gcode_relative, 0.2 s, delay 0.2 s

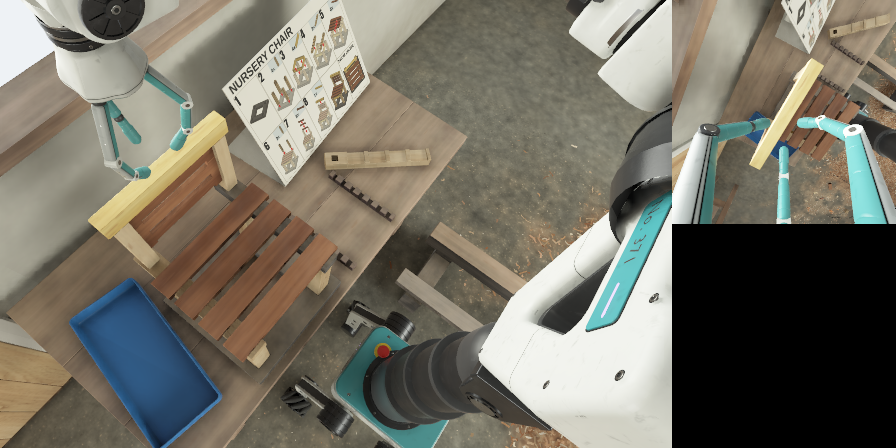R 539 73 447, 0 0 -100, -100 1 0, 48, tips 0 -30 199, 26 15 200, -26 15 200. Base. Camera 176 205 966, 18 -36 -92, -79 -60 8

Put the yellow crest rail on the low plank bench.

G91 G1 X-0.8 Y-0.3 Z-13.0 A0.0 B0.0 C0.0 S48.0
